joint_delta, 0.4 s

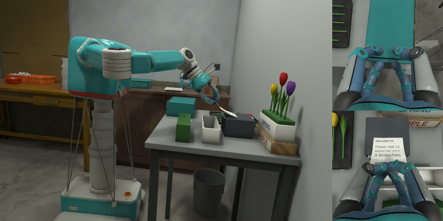R joints 58 68 -46 107 -130 72 11, 596 -348 910, 67 -7 -74, -58 -67 -46, 0, tips 0 -6 122, 7 0 122, 0 8 120, -7 0 121. L joints 79 54 -66 98 -65 57 -86, 485 72 924, -3 -67 -74, -73 -49 48, 26, tips 0 20 124, 19 0 123, 0 -19 123, -19 0 123. Torso joints 350. Base. Camera 444 -1220 1043, -5 98 -21, 100 7 6

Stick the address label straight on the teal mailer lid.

R555538538548613555440500t500509494i489500494m500494497r508500496 L497502501503500495502501t500500499i500500500m500500500r500500500 B500500500
